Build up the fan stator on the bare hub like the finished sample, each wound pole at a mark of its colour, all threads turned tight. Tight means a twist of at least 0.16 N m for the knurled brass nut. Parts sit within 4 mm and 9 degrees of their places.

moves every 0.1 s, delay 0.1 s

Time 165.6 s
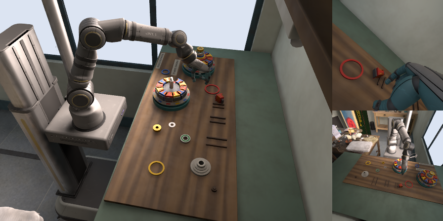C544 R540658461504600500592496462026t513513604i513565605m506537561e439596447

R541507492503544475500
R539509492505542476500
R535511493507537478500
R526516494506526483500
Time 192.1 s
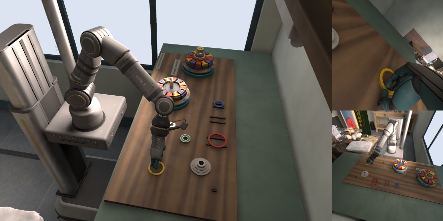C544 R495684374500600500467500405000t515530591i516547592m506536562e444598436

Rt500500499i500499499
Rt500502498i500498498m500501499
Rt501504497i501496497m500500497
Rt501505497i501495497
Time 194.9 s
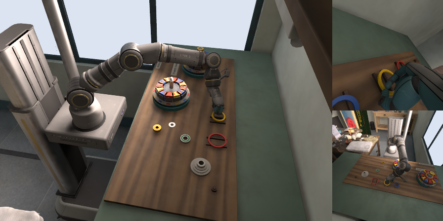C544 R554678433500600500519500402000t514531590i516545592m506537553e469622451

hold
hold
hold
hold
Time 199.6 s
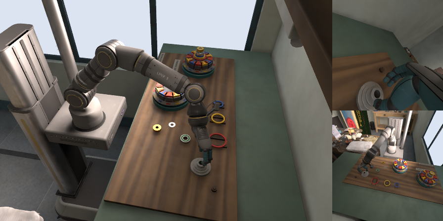C544 R533667370500600500519500402038t513514604i520565605m505566605e456607430

hold
hold
R500509500
R500517501
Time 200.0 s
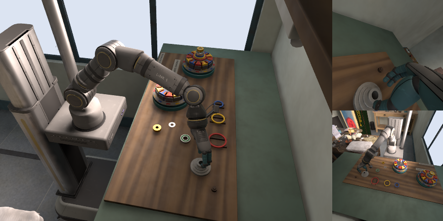C544 R533668369500600500519500402040t513513604i520565605m505566606e456607429

R499524501
R500524500t500503500i500497500m500497500
R499517499t500505500i500495500m500494500
R500509499i500495500
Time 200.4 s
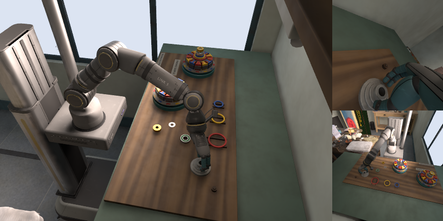C544 R533675369500600500519500402038t513514604i520564605m505564606e457608429

Rt500504500i500495500m500494500
Rt500504500i500495500m500500499
Ri500495500m500500499
Rt500499500i500494500
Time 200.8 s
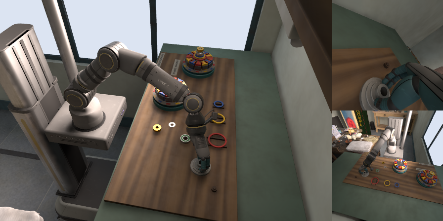C544 R533676369500600500519500402029t513518604i520559606m505561605e458608429

Rt500501500i500499500
Rt501508499i499496499m500496500
Rt502516496i499493497m500493498
Rt502520495i499490497m500491497
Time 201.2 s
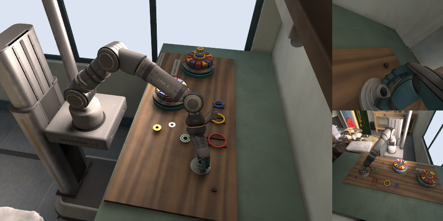C544 R533676369500600500519500402028t512518605i520557606m505560605e458608429

Rt502518496i499491498m500493498
R500499499t501512498i499493499m500498500
R500488500t501513497i499493498
R500473502i499492498m500497499
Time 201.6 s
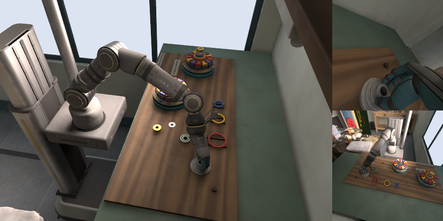C544 R532676369500600500519500402025t512520604i520557606m505556604e457608429

R496456516t502516496i499490498m500493498
R491448534t502517495i499489497
R485453556t502518495m499492497
R480464571t502519494i498489497m499492497
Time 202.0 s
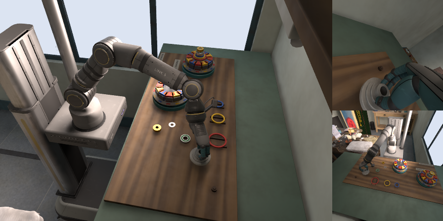C544 R531663375500600500519500402023t512520604i521556606m506556604e454605431

R478474580
R477479583
R477480584
R476480585
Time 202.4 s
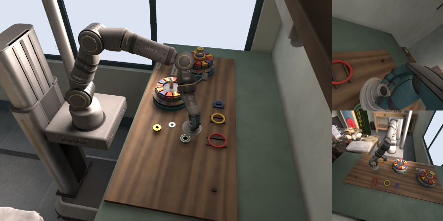C544 R524654400501600500519500402023t512521604i521556606m505556604e442597439

R476480585
R476480585
R477480585
R477480584
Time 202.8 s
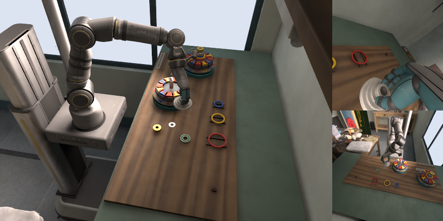C544 R517648426501600500519500402023t512521604i521556606m505556604e432594443

R477480583
R478483579
R483493563
R488505544
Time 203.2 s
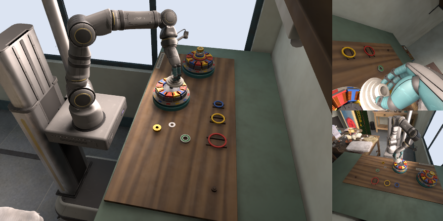C544 R510642452501600500519499402023t512521604i521556606m505556604e429593446

R493509523
hold
hold
hold
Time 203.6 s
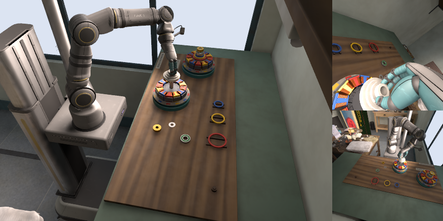C544 R507644461500600500519500402023t512521604i521556606m505556604e431594449

hold
hold
hold
R501500498
hold
hold
R501499499
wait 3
R500500499
R499501500499500498500
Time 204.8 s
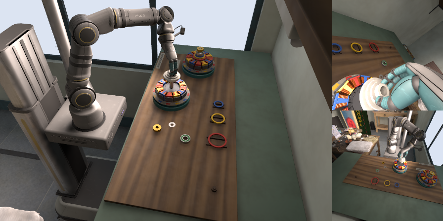C544 R508644461500600500519500402023t512521604i521556606m505556604e431594449

R499503500499500497500
R499505500
R500506500
R500507499
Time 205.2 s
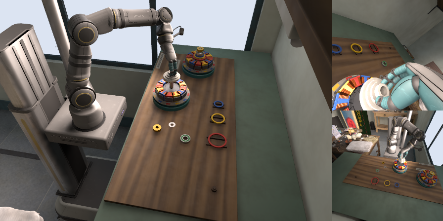C544 R507645461503600499519498402023t512521604i521556606m505556604e430594449

R500507499
R500507499
R501507499
R501507499
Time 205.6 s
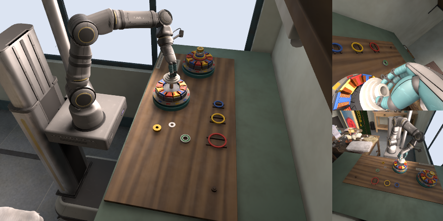C544 R507648461503600499519498402023t512521604i521556606m505556604e430594449

R501507499
R500507499
R500507499
R500507499
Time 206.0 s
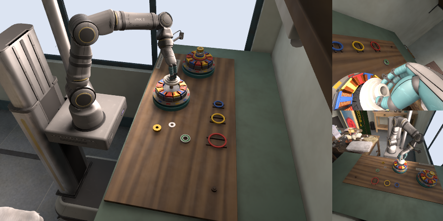C544 R508650461503600499519498402023t512521604i520556606m505556604e430594449

R500507499
R500507499
R500507499
R500507499
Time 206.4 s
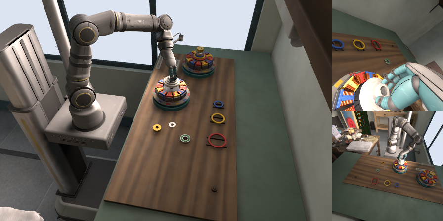C544 R507652461503600499519498402022t512521604i520556606m505556604e431594449

R501507499
R501507499t501518495i498488496m501492497
R501507499
R500506499
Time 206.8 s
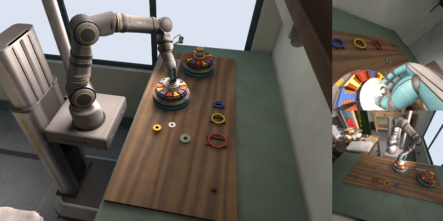C544 R508655461503600499519498402022t512521604i520556605m505556604e431594449

R500507500
R500507500
R500507500
R500507500
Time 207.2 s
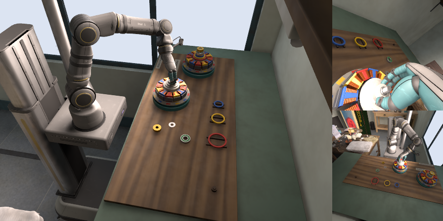C544 R507657461503600499519498402023t511520604i520555605m506556604e431594449

R500506500t503519495i498489497m499492497
hold
hold
hold
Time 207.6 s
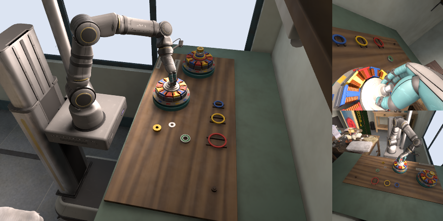C544 R507659461503600499519498402023t512521604i520556606m505556604e432594450

hold
Rt501510498i499494499m500496499
Rt499500500i500499500m500499500
Rt500499500i500501500m500501500
Rt500498500i500501500m500501500
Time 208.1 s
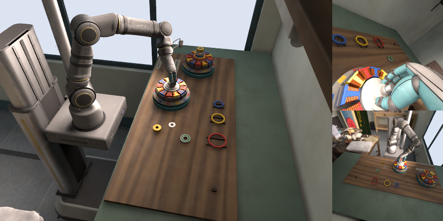C544 R507659461503600499519498402025t511519605i521557606m505557605e432594450

Rt500498500i500502500m500502500
Rt500497500i500502500m500502500
Rt501495500i499508499m500508500
Ri499506499m500507500
Rm500504500
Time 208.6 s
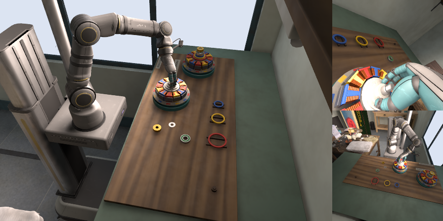C544 R507659461503600499519498402032t512516605i520561606m505561605e432594450

Ri500501500
R501492498
R501478498
R505462493t500495500i500505500m500505500
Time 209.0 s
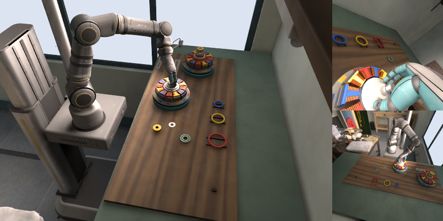C544 R507659461503600499519498402039t512514605i520565605m505565605e432594450

R511449483t500489500i500511500m500511500
R522456467t500485500i500516500m500515500
R534480451500500501500t500484500i500516500m500516500
R542507438
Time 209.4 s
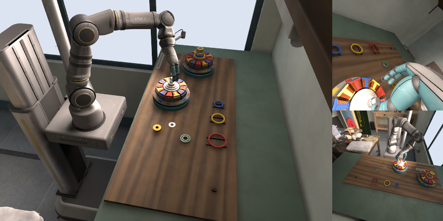C544 R510645457503600499519499402058t512504605i520575606m505575605e431594448

R547525432
R548532429
R548534429500500500500
R548535429
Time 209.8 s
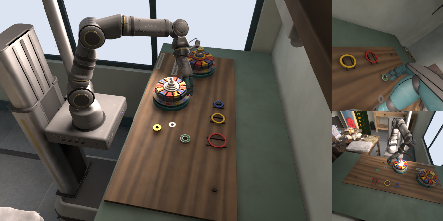C544 R524649438501600499519499402079t512494604i520586605m506585605e439596447

R548536430500500501500
R548535430
R547535431
R541532439501500500500
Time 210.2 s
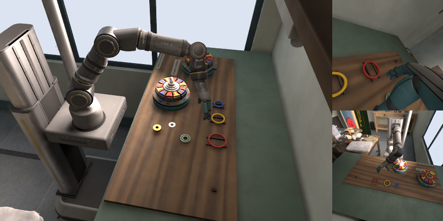C544 R539660416500600499519499402079t512494604i520586605m506586605e454604444

R531529454
R520523471
R510514486500499499500
hold
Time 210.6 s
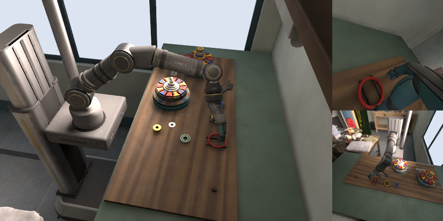C544 R550670399499600500519501402079t512494604i520586605m506586605e466616437

hold
hold
hold
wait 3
R500500501
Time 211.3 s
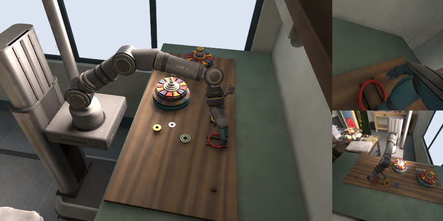C544 R551671398500600500520500402079t512494604i520586605m506586605e466617437

hold
hold
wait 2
R499508499
R499517499
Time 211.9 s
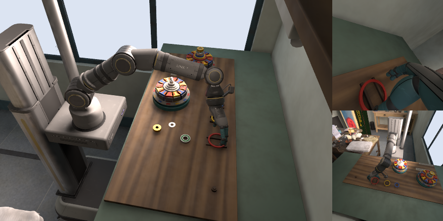C544 R551671398500600500520500402079t512494604i520586605m506586605e466617437

R499523499e502503497
R500523499t500503500i500498500m500497500
R500516499t500505500i500496500m500495500
R500509499i500496500m500495500
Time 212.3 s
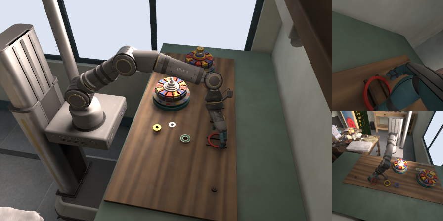C544 R551677398500600500520500402078t512494605i520585606m506585605e467617436

Rt500504500i500496500m500495500
Rt500504500i500496500m500495500
Rt500505500i500496500m500495500
Rt501500500i500501500m500499500
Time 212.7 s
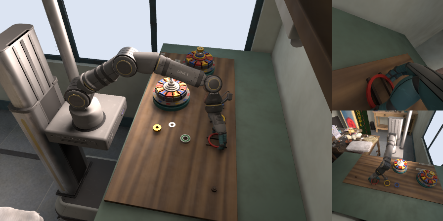C544 R551679398500600500520500402067t512499604i520579606m505579605e467618436

Rt500505500i500499500m500498500
Rt500509501i500497500m500496500
Rt500513501i500495501m500494500
Rt500511501
Rt500512501i499494501m500493500
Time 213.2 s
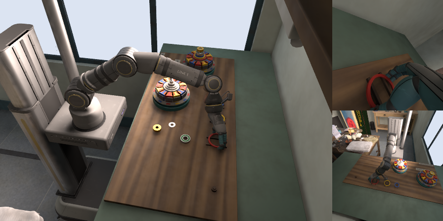C544 R551679398500600500520500402065t513501605i520579606m505579605e467618436

R500498500
R500487500
R498473502t500512500i500494500
R491456512
R482448526
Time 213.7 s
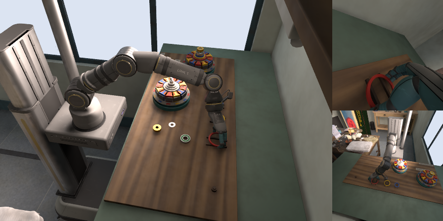C544 R551677398500600500520500402065t513501605i520578606m505578605e467617436

R470452543
R460463556
R454473564
R452478568
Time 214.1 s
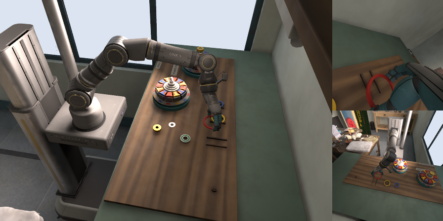C544 R544662409500600500520500402065t513501605i520578605m505578605e458607441

R452479568
R452479568
R451479568
R451480569
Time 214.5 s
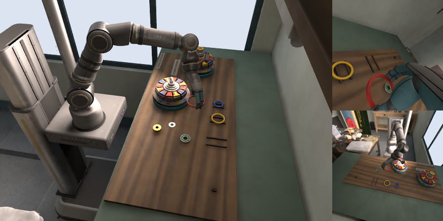C544 R529655431500600500520500402065t513501605i520578605m505578605e443598446

R452480568
R455482564
R465493550
R476504534
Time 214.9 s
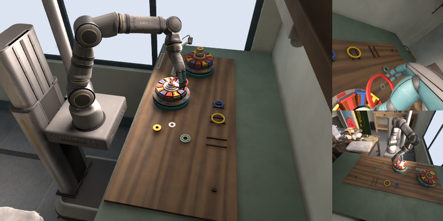C544 R514648452501600500520500402065t513501605i520578605m505578605e433594448

R488509517
hold
hold
hold
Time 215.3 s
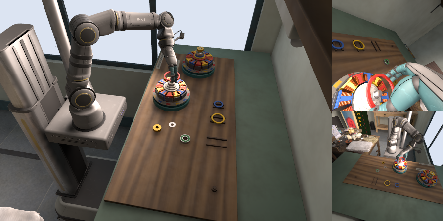C544 R508650461500600500520500402065t513501605i520578605m505578605e431594449

R500500499
hold
R500503500
R500509500500500502500
R500517500
R500524500
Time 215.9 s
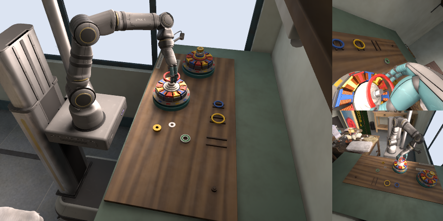C544 R507651461500600500520500402065t513501605i520578605m505578605e431594449

R500525499
R500522499
R500517499
R500512499
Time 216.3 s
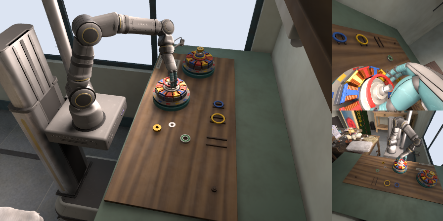C544 R507658461498600500520500402065t513501605i520578605m505578605e433595450

R500508499
hold
R500502499t500506500i499497500m500497500
Rt500499500i500499500m500499500
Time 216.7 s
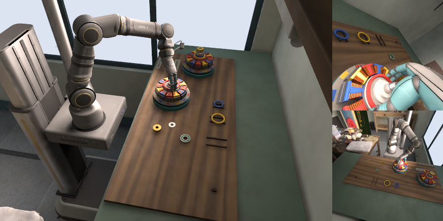C544 R507661461498600500520500402065t513501605i520578605m505578605e434595450

Ri500501500m500501500
Rt500499500i500502500m500502500
Rt500499500i500503500m500503500
Rt500498500i500503500m500503500
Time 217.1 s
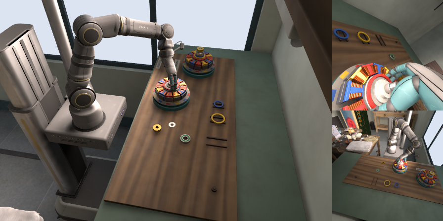C544 R507662461498600500520500402068t512499604i520580605m505580605e434595450

Rt500496500i500503500m500504500
Ri500502500
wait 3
R501499499
R501497499
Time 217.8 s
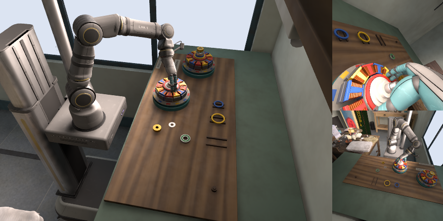C544 R507662461498600500520500402077t512495604i520584605m505584605e434595450

R500494499
R500491499
R500488499
R500489499
